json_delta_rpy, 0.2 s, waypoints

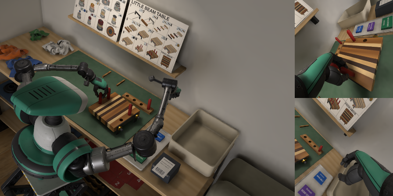R 658 -134 1139, 0 0 -100, 90 43 0, 26, tips 15 26 125, 24 68 126, 7 67 125, -10 40 66, -21 39 60. L 471 233 972, 0 -1 -100, -86 51 0, 12, tips 15 -32 124, 24 -60 125, 6 -59 125, -10 -42 56, -22 -42 51. Base. Camera -320 -886 2232, 55 50 -67, 76 -64 14

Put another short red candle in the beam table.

{"right": {"position": {"x": 0.2, "y": -0.3, "z": 0.8}, "rotation": {"roll": 0.0, "pitch": -0.2, "yaw": 0.0}, "grip": 0.28, "thumb": {"thumb_x": 0.0, "thumb_y": 0.1, "thumb_z": 0.0}, "index": {"index_x": 0.0, "index_y": 0.1, "index_z": 0.0}, "middle": {"middle_x": 0.0, "middle_y": 0.9, "middle_z": 0.0}, "ring": {"ring_x": -0.1, "ring_y": 0.2, "ring_z": -0.6}, "little": {"little_x": 0.6, "little_y": -0.3, "little_z": -0.9}}, "left": {"position": {"x": 0.0, "y": 0.0, "z": -4.0}, "rotation": {"roll": 0.3, "pitch": -0.5, "yaw": 0.5}, "grip": 0.01, "thumb": {"thumb_x": 1.3, "thumb_y": -19.1, "thumb_z": -6.2}, "index": {"index_x": -1.9, "index_y": 10.8, "index_z": -3.8}, "middle": {"middle_x": -0.4, "middle_y": 9.6, "middle_z": -4.1}, "ring": {"ring_x": -0.2, "ring_y": -0.3, "ring_z": -0.2}, "little": {"little_x": 0.4, "little_y": 0.0, "little_z": -0.1}}, "base": {"forward": 0.0, "left": 0.1, "turn_left": 0.0}}
